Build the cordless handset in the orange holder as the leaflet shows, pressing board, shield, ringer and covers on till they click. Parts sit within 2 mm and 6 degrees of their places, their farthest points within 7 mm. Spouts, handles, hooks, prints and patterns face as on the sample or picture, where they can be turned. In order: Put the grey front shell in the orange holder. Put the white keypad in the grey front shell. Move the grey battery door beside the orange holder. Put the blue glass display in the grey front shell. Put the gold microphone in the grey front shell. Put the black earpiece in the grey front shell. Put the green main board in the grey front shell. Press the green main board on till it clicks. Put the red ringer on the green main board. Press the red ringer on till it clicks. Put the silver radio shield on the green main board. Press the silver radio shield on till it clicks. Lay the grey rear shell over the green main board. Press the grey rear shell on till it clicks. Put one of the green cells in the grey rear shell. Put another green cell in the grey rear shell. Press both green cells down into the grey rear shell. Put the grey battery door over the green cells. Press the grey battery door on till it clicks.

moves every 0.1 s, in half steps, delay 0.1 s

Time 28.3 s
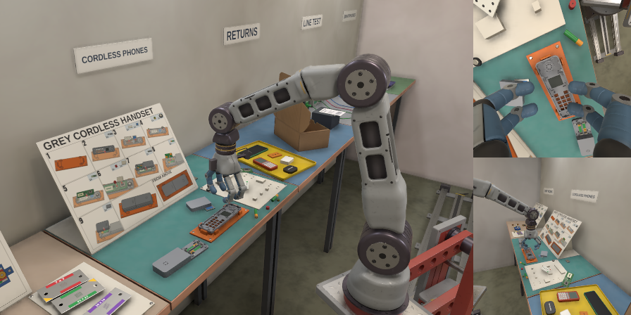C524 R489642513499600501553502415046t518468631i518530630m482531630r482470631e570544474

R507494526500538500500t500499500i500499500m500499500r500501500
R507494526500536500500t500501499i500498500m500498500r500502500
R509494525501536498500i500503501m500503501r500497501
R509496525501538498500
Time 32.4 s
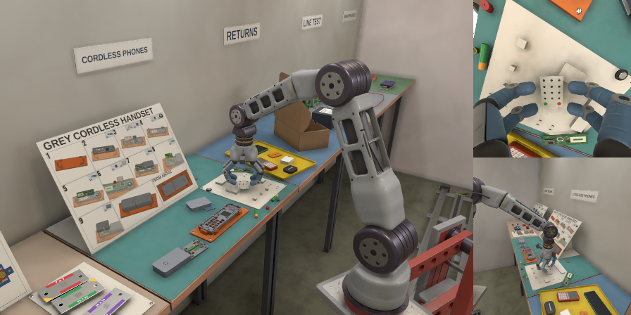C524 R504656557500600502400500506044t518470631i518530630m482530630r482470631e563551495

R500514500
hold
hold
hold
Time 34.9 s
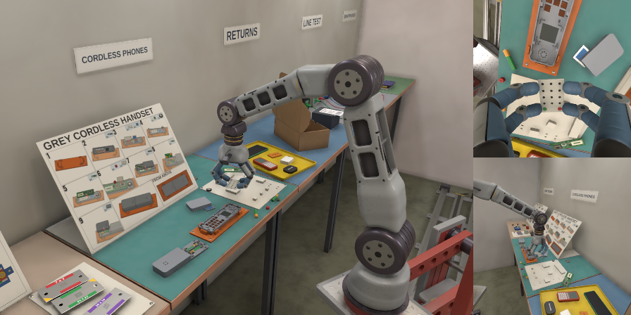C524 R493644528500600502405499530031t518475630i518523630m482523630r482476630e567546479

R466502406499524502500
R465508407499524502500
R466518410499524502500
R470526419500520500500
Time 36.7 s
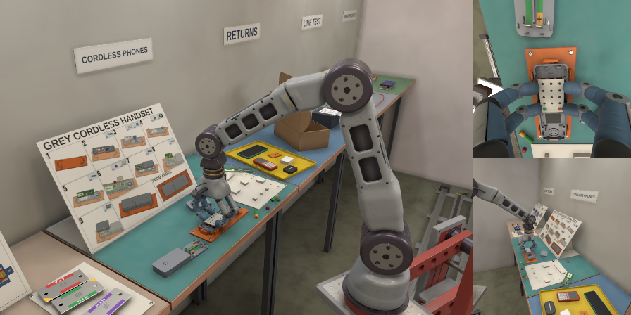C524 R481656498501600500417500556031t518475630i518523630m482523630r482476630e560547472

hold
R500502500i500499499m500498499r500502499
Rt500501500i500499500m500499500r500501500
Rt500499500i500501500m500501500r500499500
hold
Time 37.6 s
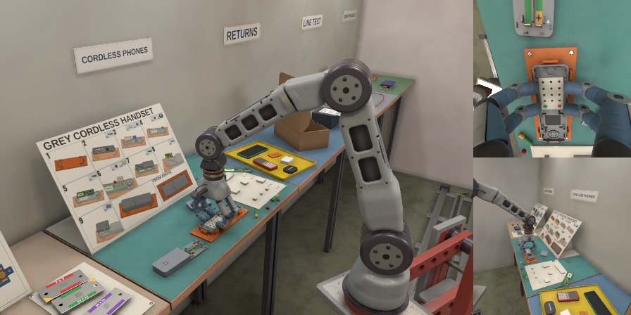C524 R481656498501600500417500556037t518472630i518526630m482526630r482474630e560547472

R500476500t500499501i500503501
R499478502
R500486500
hold
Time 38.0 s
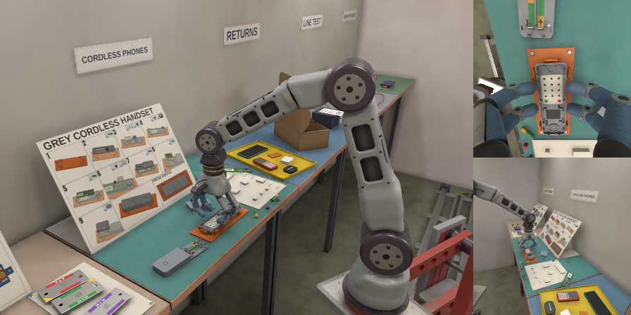C524 R481652498501600500417500556043t518471631i518530631m482529630r482471630e562546472

hold
hold
hold
R491486518500508500500t500497500i500502500m500503501r500497500
R482474535501516498500t500494505i500506505m500506505r500494505
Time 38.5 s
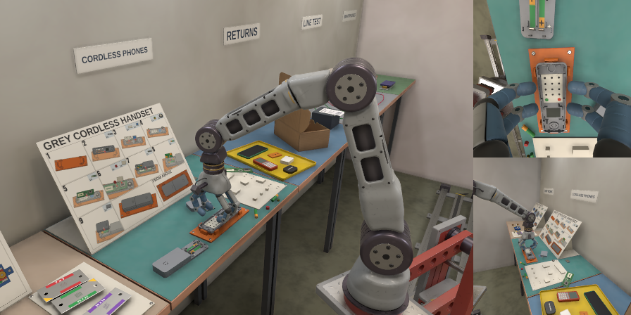C524 R481650499501600500418500558044t518470631i518530631m482530630r482470630e562546472

R471474555501524498500t500493507i500507507m500507507r500493507
R465484567501530498500
R463496575500534496500
R461504575500536496500
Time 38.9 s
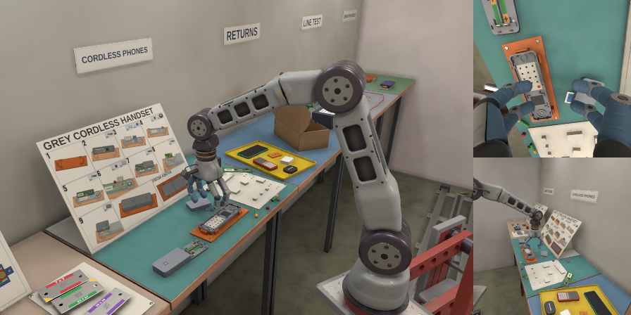C524 R474647512503600500432502573058t518463638i518537637m482537637r482463637e555550478

R464514569501534498500
R468520562501528498500
R477526544501520498500
R486528527501512498500
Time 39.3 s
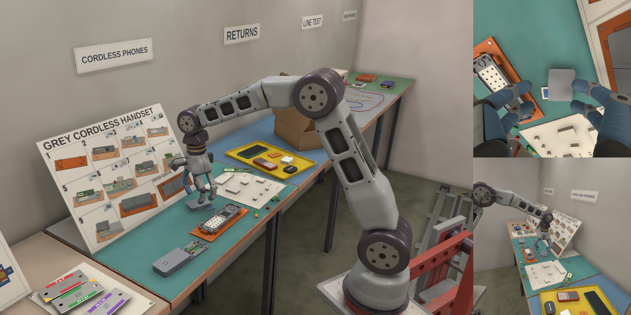C524 R468651525505600499449503586058t518463638i518537638m482537637r482463637e545556486

R494518511
hold
hold
hold
hold
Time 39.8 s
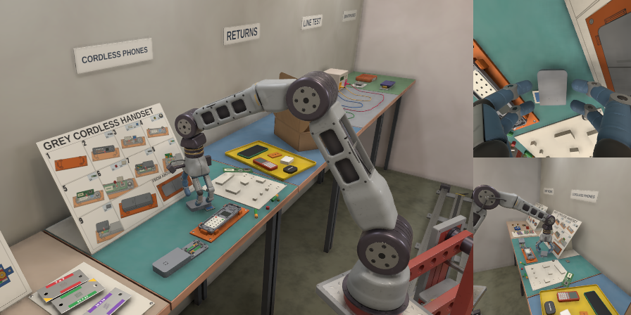C524 R467653527505600499451503587058t518463638i518537638m482537637r482463637e544557487

R500516500
R500530500
R500530500
R500520500
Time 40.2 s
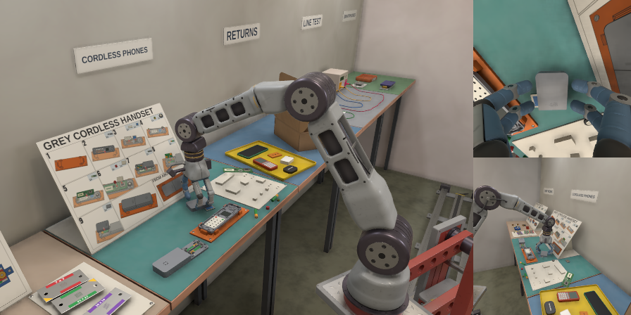C524 R467658527505600499451503587058t518463638i518537638m482537637r482463637e542558488

hold
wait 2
R500500500
Rt500502497i500498498m500498498r500502498
R500506500t500505492i500495493m500495493r500505493
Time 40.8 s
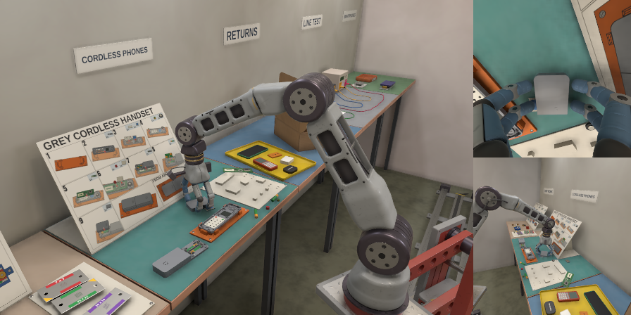C524 R467659527505600499450503587057t518464637i518537637m482537637r482463637e542559488

R500510500t500504493
R500508500t500503496i500496496m500496496r500504496
Rt500501501i500500501m500499500r500500501
Rt500500505i500497500m500496500r500504500
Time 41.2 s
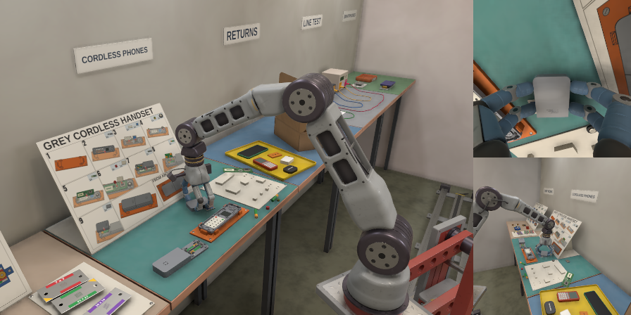C524 R467660527505600499450503587049t518467631i518533632m482532631r482467632e542559488

Rt500502504i500493499m500493499r500507499
R500502500t500504502i500490497m500491498r500510497
R500502500t500505500i500492498
hold
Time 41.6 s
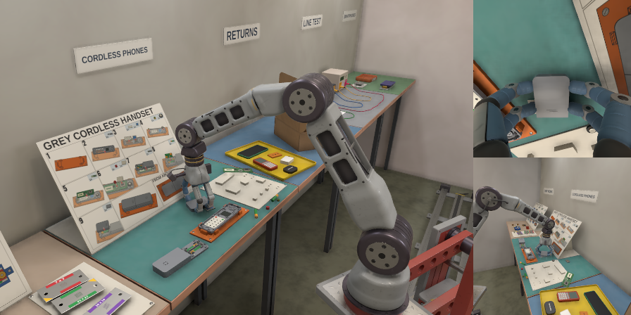C524 R467660527505600499450503587047t518468635i518531632m482531631r482468632e542559488

R499498497
R495480488501494503500t500504499r500509498
R488460476501486503500
R480458460501476503500t500505498m500493499
R474472446501468503500
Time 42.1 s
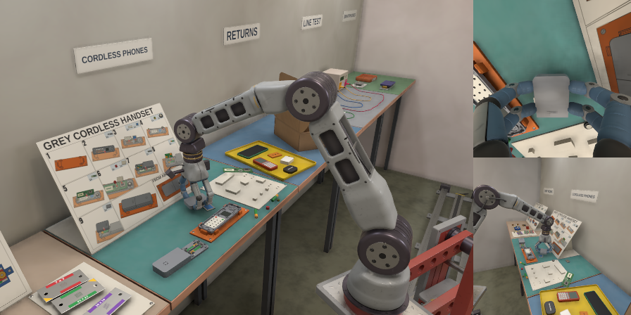C524 R464654522503600500442502582047t518468635i518531632m482531631r482468632e543557485

R471484440502464505500
R471496440500464504500
R473508443500466504500
R475518449500470504500
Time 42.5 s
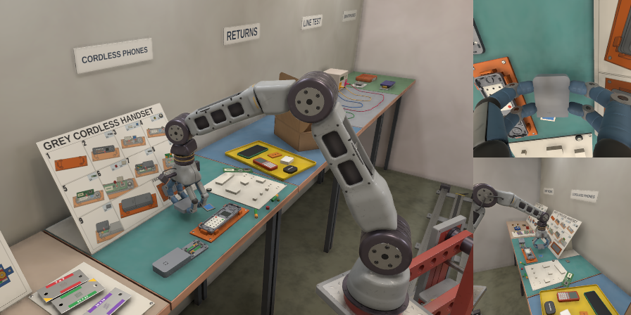C524 R458653509500600502423499564047t518468635i518531632m482531632r482469632e542556479

R481526463498478504500
R489530478499486502500
R495518488
R498506495
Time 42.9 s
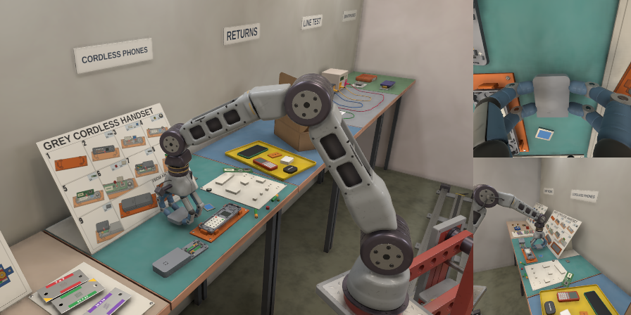C524 R455658503498600502416498555047t518468635i518531632m482531632r482469632e540557477

hold
hold
Ri500494499r500508498
hold
hold
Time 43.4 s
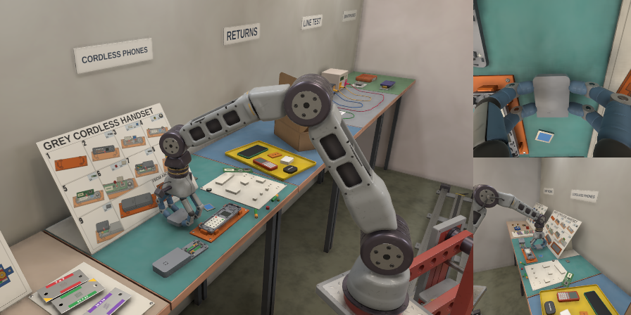C524 R455658503498600502416498555047t518468635i518531632m482531632r482469632e540557477

R500504500496500498500
R500508500495502497500
R499514502496502495500
R500514500
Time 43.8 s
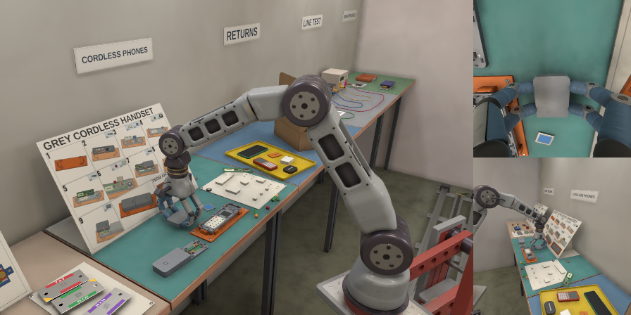C524 R455659503500600499417501556047t518469635i518531632m482531632r482469632e539558479

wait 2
R500500500
hold
Rt500504498i500495499m500494499r500506499
Rt500501500i500498500m500498500r500502500
R500502500t500500501i500500501m500500501r500500501
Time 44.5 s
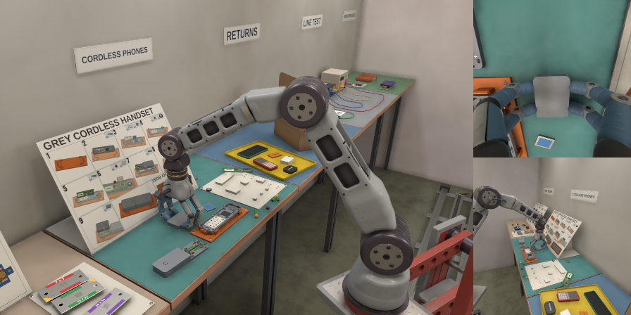C524 R455660503501600499417501555047t518468635i518531633m482531632r482469632e538559479

R500500500t500499501i500501501m500501501r500499501
R500496500t500499502i500501502m500501502r500499502
R500494500t500499502i500501502m500501502r500499502
R500492500t500496505i500503505m500503505r500497505
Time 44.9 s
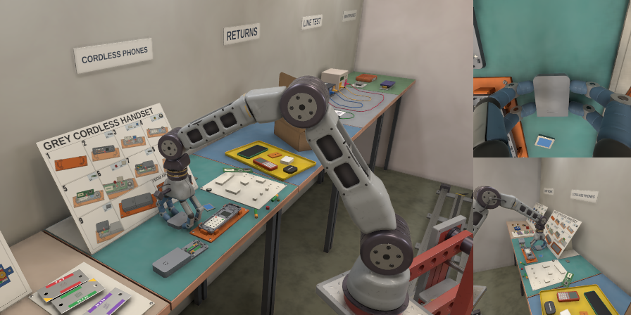C524 R455660503501600499417501555050t518467637i518533634m482533634r482467634e538559479

R500486500t500496505i500503505m500503505r500497505
R500480500t500497502i500503504m500503504r500497504
R500476500i500502502m500502502
R500476500t500500498i500502500r500499500
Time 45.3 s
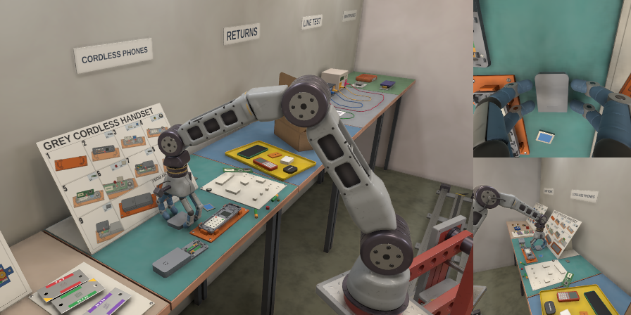C524 R455657503500600499417501556058t518463641i518537639m482537639r482463639e539558478

R500486500m500501500r500499500
R500496500t500499500m500501500
Rt500498500
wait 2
R503486504499508502500t500504494i500497495m500497495r500503495
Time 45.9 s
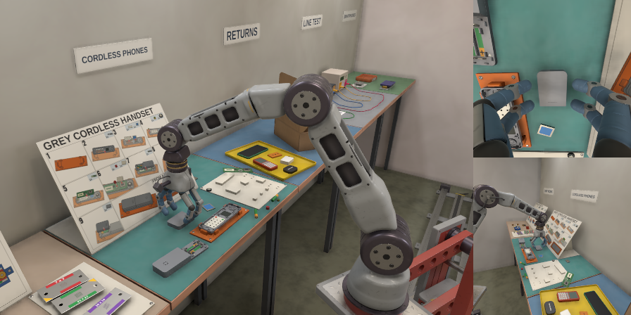C524 R455654503501600499417501556061t518461640i518538639m482538639r482462639e540557478

R506472510498518504500t500507491i500493491m500494491r500506491
R511470514495528504500t500510492i500491492m500491492r500509492
R511480517495536504500i500496496m500496496r500504496
R513486518495538506500i500496499m500496499r500504499
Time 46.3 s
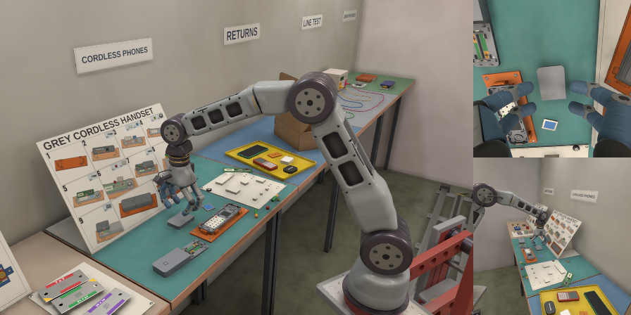C524 R457649505498600497426501568045t518470631i518531631m482531631r482469631e544555479

R511488517495538506500t500498503i500497498m500497498r500503498
R511490517496538507500t500503502i500487495m500487495r500513495
R511492517497538505500t500496501i500499500m500499500r500501500
R514492516497538505500t500500497
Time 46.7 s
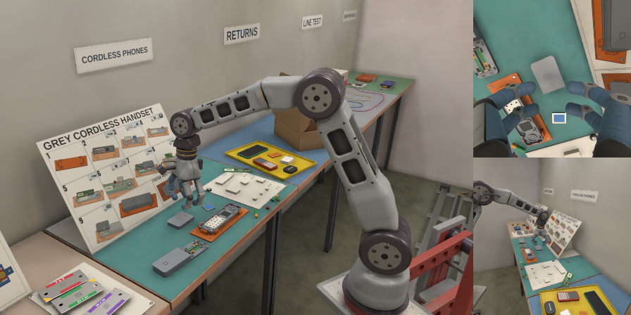C524 R459647509491599495448500585036t518472633i518523628m482524628r482477628e549553480

R513496518496538507500t500501498i500505503m500505503
R511496517498538508500
R511496517498538508500t500502500i500501500m500501500
R512498515499538506500
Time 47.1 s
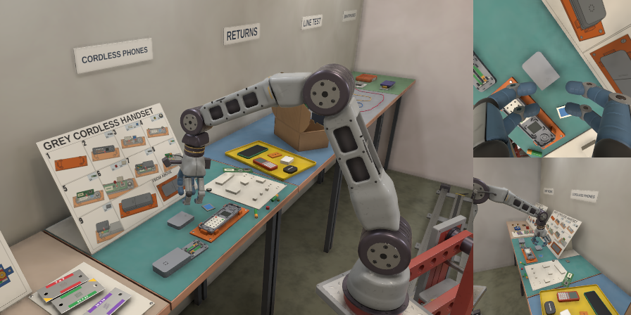C524 R461646513484599496474500597039t518472631i518527631m482527631r482473631e554551480

R514498516501538507500
R512498515501538507500
R511500517501538507500
R511500517501536507500
